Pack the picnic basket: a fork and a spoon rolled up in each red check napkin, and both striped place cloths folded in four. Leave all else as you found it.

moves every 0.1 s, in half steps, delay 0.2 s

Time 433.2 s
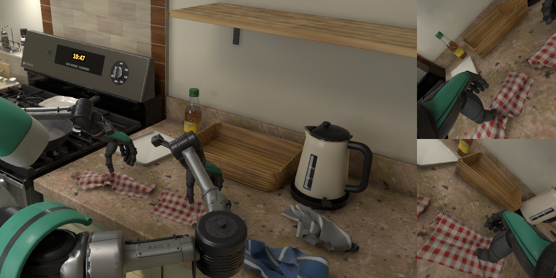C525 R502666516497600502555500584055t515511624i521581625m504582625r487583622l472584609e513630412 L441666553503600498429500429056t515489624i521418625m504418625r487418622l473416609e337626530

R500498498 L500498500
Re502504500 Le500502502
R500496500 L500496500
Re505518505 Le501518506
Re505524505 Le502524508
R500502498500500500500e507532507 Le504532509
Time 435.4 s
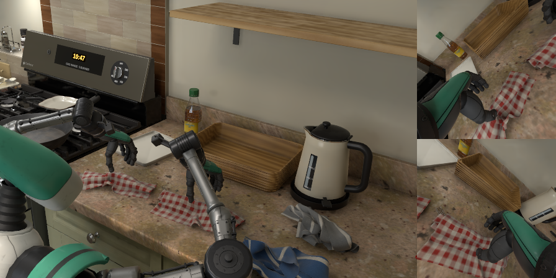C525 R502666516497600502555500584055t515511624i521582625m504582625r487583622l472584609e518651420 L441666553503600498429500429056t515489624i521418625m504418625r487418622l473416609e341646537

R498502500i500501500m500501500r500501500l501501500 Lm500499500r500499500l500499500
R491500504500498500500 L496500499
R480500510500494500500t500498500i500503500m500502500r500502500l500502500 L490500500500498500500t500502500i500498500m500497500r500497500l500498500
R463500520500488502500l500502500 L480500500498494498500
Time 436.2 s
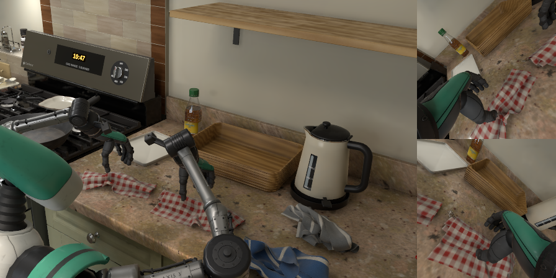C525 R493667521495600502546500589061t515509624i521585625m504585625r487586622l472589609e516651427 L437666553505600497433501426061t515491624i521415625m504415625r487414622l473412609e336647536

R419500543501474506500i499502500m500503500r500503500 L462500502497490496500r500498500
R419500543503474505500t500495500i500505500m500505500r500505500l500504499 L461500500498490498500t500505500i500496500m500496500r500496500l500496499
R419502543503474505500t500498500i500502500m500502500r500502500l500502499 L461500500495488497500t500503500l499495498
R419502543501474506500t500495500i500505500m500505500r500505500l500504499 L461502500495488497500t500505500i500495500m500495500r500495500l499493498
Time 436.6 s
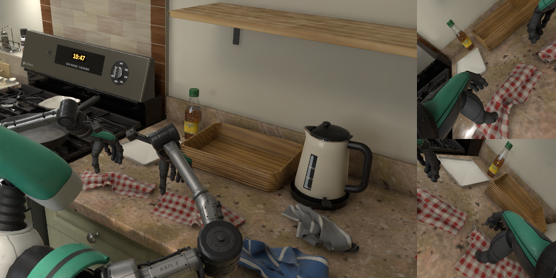C525 R478667530492600501530501595068t515505624i521589625m504589625r487589622l473591609e513651436 L430666553507600495438501421069t515495624i521411625m504411625r487411622l473412609e330649535

R421502543501476504500t500498500i500502500m500502500r500502500l500502499 L464502501497488496500t500503500i500497500m500497500r500497500
R430502539503478504500t500495500i500505500m500505500r500504500l499505498 L467500501498490498500t500504500i500496500m500496500r500496500l499493497
R445502530503482504500t500498500i500502500m500502500 L472500502498492498500
R463500520503488504500t500497500i500503500m500503500r500503500l500503499 L482500500498494498500t500502500i500498500m500497500r500498500
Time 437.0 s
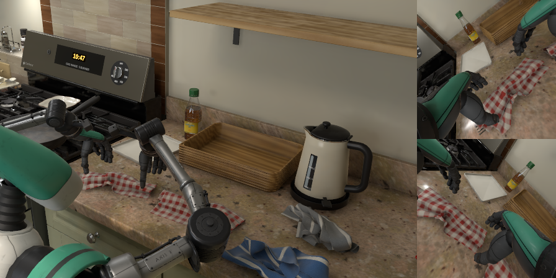C525 R460667539488599500511501599078t515501624i521593625m504593625r487594622l473594607e506651448 L422667553511599494445501416079t515500624i521406625m504406625r487406622l473408608e322650532

R478498511502492502500 L490500500i500499500
R491498504 Lt500501500
R498500500
R500500500
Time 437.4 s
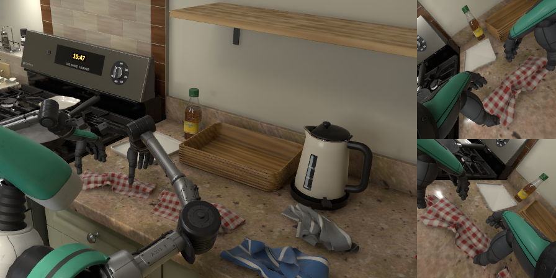C525 R451667544487599500501500600084t515497624i521597625m504596625r487597622l472598606e502652454 L417667554512599493449500414084t515503624i521404625m504403625r487403622l473405607e319651530

hold
L500500498t500501500i500499500r500499499
R500502498 L500500498500498500500
R502504498500498500500 L501504496t500503500i500497500m500497500r500497500l499495498
R504508497500496498500 L504508491502496502500t500502500r500497500
R504510497502494498500 L506512489505494503500t500502500i500497500m500497500r500497500l500495498
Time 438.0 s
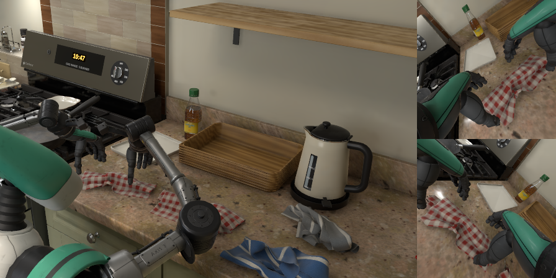C525 R451668544487599500500500600085t515497624i521597625m504597625r487597622l472598606e502652454 L417667554512599493450500413087t515504624i521402625m504403625r487403621l473405607e319651530

R505514497502492498500 L507512486505494503500t500503500i500497500m500496500r500496500l500496498
R505516497502494498500 L507514486502494502500
R505518495502494498500 L506516489502494502500t500503499i500497499m501496500r500496500l500496498
R503518495502494498500 L504518491502494502500t500502499
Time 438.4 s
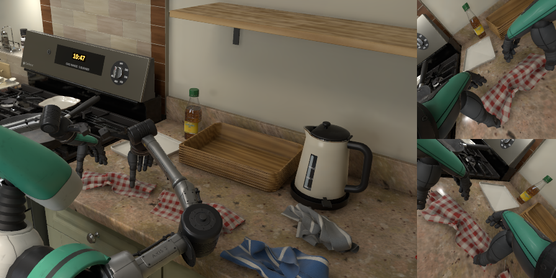C525 R452670544488599500496499600085t515497624i521597625m504597625r487597622l472598606e503653453 L418670551511599496453501412096t515508624i521397625m503398625r487398622l472399604e320651531

R502518498 L502520491500496502500m500498500
R500518500 L501520496
R500520498 L500520498
R500520498 L500518498
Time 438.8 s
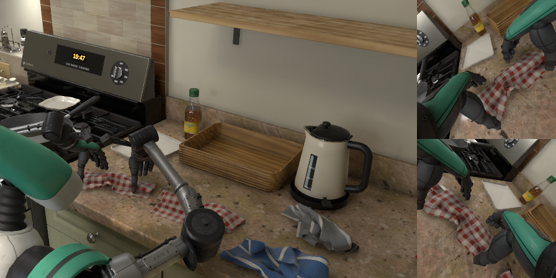C525 R453674543490599501493499600085t515497624i521597625m504597625r487597622l472598606e504655452 L419674550510599497457501410096t515511623i521395624m504395625r487395622l472396603e321652532

R500518500 L500516500
R500514500 L500514500
R500510500 L500510500
R500510498 L500506500
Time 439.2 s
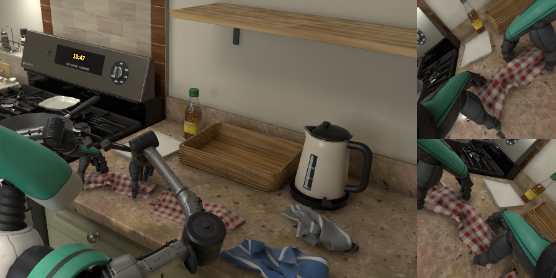C525 R453678543490599501493498600085t515497624i521597625m504597625r487597622l472598606e505657451 L419678550510599497457501410096t515511623i521395624m504395625r487395622l472396603e321653532

R500510500m500501501 L500506500
hold
hold
Lm501501501
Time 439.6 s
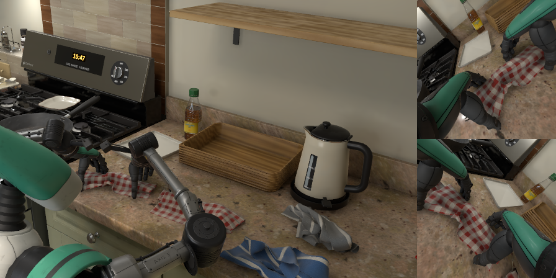C525 R453678543490599502493497600085t515497624i521597625m504597625r487597622l472598606e505658451 L419678549510599498457502410096t515511623i521395624m504394625r487395622l472396603e320654531

hold
hold
hold
hold
Lm500502501
hold
hold
Rm501501501
Rm501502502
Lm501502501
hold
Rm500502501
hold
hold
hold
hold
Rm500503500
hold
hold
hold
Lm500503500
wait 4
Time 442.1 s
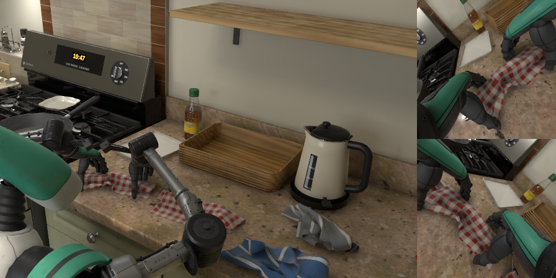C525 R453678543490599503493497600085t515497624i521597625m504597625r487597622l472598606e505658451 L419678549510599498457503410096t515511623i521395624m504394625r487395622l472396603e320654531

hold
hold
Rm500503500 Lm501503501
hold
hold
hold
hold
Rm500503501
hold
hold
hold
hold
hold
hold
Rm500504501 Lm500504501
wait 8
Li500501501m500505502l500501500
hold
Rm500503500 L500504500
R500508502 Lm501505501l500501501
hold
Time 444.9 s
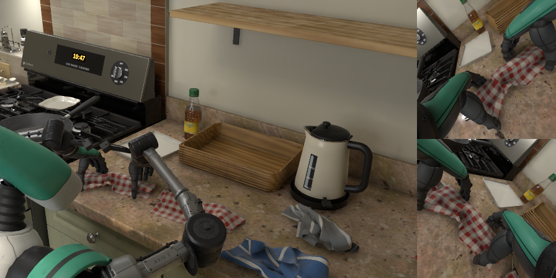C525 R453678543490599503493497600085t515497624i521597625m504597625r487597622l472598606e505658451 L419678549510599498457503410096t515511623i521396625m504395626r487395622l473398603e320654531

R500508500 Lm501505500l500501501
Ll499499499
Lm500505500
hold
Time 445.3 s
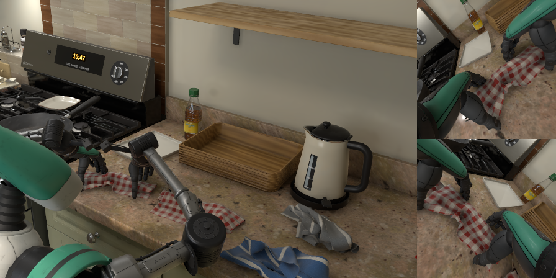C525 R453678543490599502493497600085t515497624i521597625m504597625r487597622l472598606e505658451 L419678550510599498457503410096t515511623i521396625m504395626r487395622l473398604e320654531

Rm501502501
hold
hold
Rm500502501 Lm500503501
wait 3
Lm499502500
hold
hold
Rm500501500 L500504502
hold
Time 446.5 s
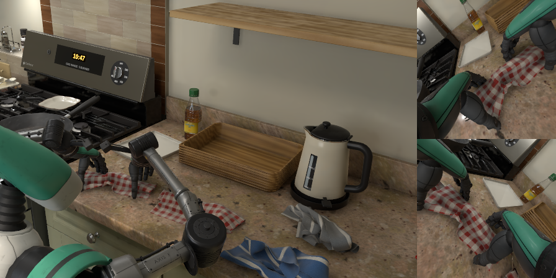C525 R453678543490599502493497600085t515497624i521597625m504597625r487597622l472598606e505658451 L419678549510599498456502410096t515511623i521396625m504396625r487395622l472400604e320654531

hold
Rm500501501
Lm500501501
hold
hold
Rm500500501
Lm500501500
Lm500500501
Lm500500501
Lm500499500
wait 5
Rm500499500
hold
hold
Lm499499500
Lm499498500
Ll500498499
hold
hold
hold
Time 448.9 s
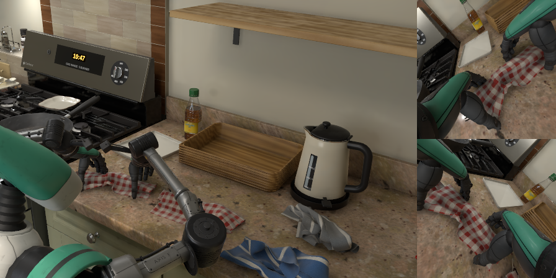C525 R453678543490599502493497600085t515497624i521597625m504597625r487597622l472598606e505658451 L419678549510599498456502410096t515511623i521396625m504396625r487395622l472399604e320654531

hold
hold
Lm500498500
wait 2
Rt500502500i500498500m500497500r500498500l500498501 Lt500498501i500501500m500500501r500502500l500501501
Rt500506501i500497501m500498501
R500506500t500511501i500495501m500497500r500496500l500497502 Lt500495501i500504500m500502500r500502500l500502501
R500504500t501517501i500492501m500494501 Lt500495501i500503501m500500499r500506500l500504502
Rt501521500i500490500m500492500r500495500l500496501 L500502502t500489502i500505502m500502500
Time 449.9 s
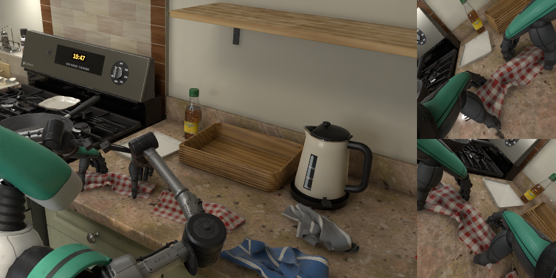C525 R453678543490599502493497600082t515499624i521595625m504597625r487596622l472596606e505658451 L419678549510599498457502410096t515510624i521397625m504396626r487396622l472398604e320654531

Rt501518499i500491500m500492500r500495500l500497501 L500502500t500484502i500508502m500505501r500505500l500503502
Rt500510499m500493500r500493500l500494502
Rt500500499i500497499m500493500r500490500l500490501
Rt499492500i500500499m500493500r500489500l500489501 Lt500496500r500501500l500501500
